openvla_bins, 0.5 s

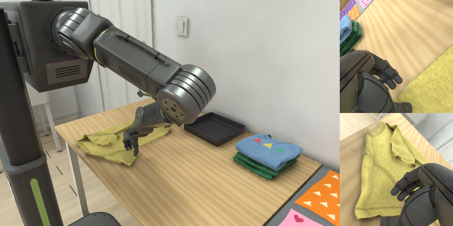R -141 141 900, -2 90 44, -62 -35 70, 35, tips 12 16 104, 18 63 105, 3 63 105, -11 64 102, -23 65 92. L -29 47 1100, -3 89 45, -63 -37 69, 30, tips 12 -18 105, 17 -61 105, 4 -61 105, -11 -61 102, -24 -62 92. Base. Camera 1311, -1 -91 -42

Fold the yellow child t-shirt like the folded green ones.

125 134 129 128 128 128 110 128 128 128 128 128 128 128 128 128 128 128 128 128 128 128 132 135 130 128 128 128 94 128 128 128 128 128 128 128 128 128 128 128 128 128 128 128 128 128 128
